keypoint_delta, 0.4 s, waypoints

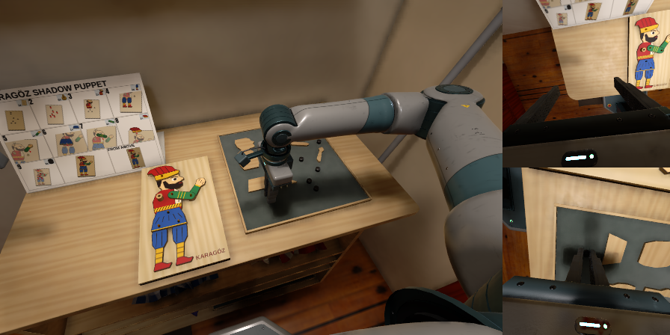R 56 565 383, 0 100 0, -27 0 96, 15. L -523 306 265, 0 100 0, 96 0 28, 128. Base. Head -16 49. Camera 602, 0 75 66, 100 0 0

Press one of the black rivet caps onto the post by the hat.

R479462505497499514505499486 L500500500 B500500500
